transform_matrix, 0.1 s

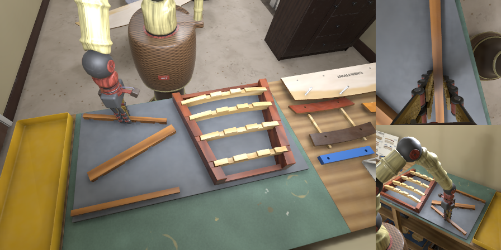R 519 -136 39, 0 0 -100, -100 10 0, 17. Base. Camera 942 99 684, -51 2 -86, 4 100 1
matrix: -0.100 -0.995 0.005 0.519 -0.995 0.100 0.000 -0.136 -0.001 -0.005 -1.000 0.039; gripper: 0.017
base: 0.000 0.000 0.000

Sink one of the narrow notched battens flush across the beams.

matrix: -0.100 -0.995 0.005 0.519 -0.995 0.100 0.000 -0.136 -0.001 -0.005 -1.000 0.057; gripper: 0.008
